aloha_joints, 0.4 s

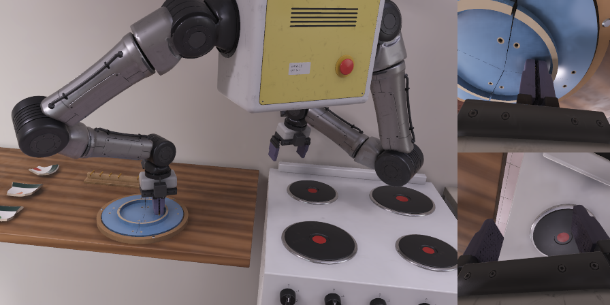R joints -15 19 -19 132 8 -100 27, 293 -194 114, 21 3 -98, 1 -100 -3, 94. L joints 21 56 -80 122 31 -72 65, 232 246 30, 0 0 -100, -13 -99 0, 3. Torso joints 670. Base. Camera -875 561 678, 84 -39 -38, -41 -91 5
[0.359, 0.979, -1.390, 2.133, 0.537, -1.250, 1.137, 0.03, -0.259, 0.327, -0.340, 2.308, 0.146, -1.737, 0.479, 1.00, 0.670, 0.000, 0.000, 0.000]

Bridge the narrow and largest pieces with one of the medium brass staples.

[0.360, 0.979, -1.391, 2.132, 0.537, -1.248, 1.130, 0.19, -0.259, 0.327, -0.340, 2.308, 0.147, -1.737, 0.479, 1.00, 0.670, 0.000, 0.000, 0.000]
